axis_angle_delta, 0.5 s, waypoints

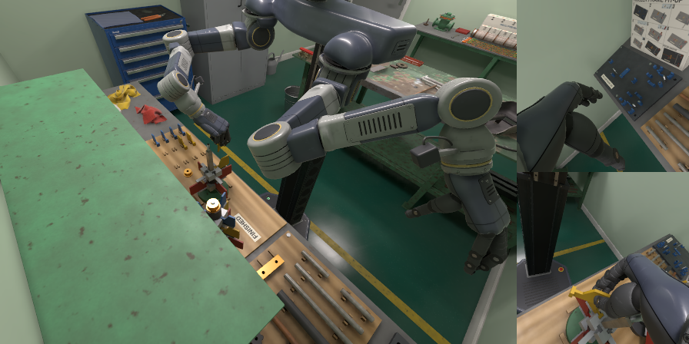R 344 4 236, -10 -9 -99, -70 71 1, 0, tips 14 38 124, 24 52 126, 6 54 125, -10 43 56, -22 41 51. L 179 620 423, 0 0 -100, 2 -100 0, 96, tips 15 12 123, 21 -106 124, 4 -106 125, -13 -107 122, -28 -104 102. Base. Camera 584 617 791, -38 -56 -74, -86 50 7

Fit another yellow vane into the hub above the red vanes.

right position: 0.6 8.7 -1.7; rotation: 0.03 -0.01 1.00 38.0; gripper: 0.0; thumb: 0.2 1.4 -0.6; index: -0.2 -0.8 -0.3; middle: 0.0 -0.7 -0.3; ring: 0.0 0.0 0.0; little: 0.0 0.0 0.0
left position: 0.0 0.1 -0.1
base: 0.0 0.0 0.0
